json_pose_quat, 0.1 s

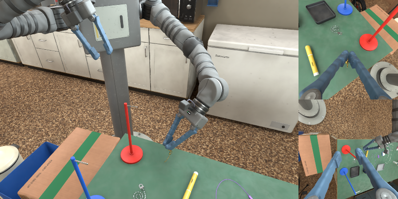R 464 -109 378, 18 34 -92, 47 79 39, 40. L 712 40 92, 8 -69 -72, -99 -11 -1, 0. Camera 1142 -181 646, -76 27 -59, 36 93 -3
{"right": {"position": [0.464, -0.109, 0.378], "rotation": [0.040, 0.257, 0.946, 0.193], "gripper": 0.040}, "left": {"position": [0.712, 0.040, 0.092], "rotation": [0.246, 0.689, -0.621, 0.282], "gripper": 0.000}}

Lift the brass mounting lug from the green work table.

{"right": {"position": [0.520, -0.114, 0.369], "rotation": [0.025, 0.371, 0.880, 0.297], "gripper": 0.023}, "left": {"position": [0.721, 0.029, 0.128], "rotation": [0.277, 0.745, -0.515, 0.321]}}
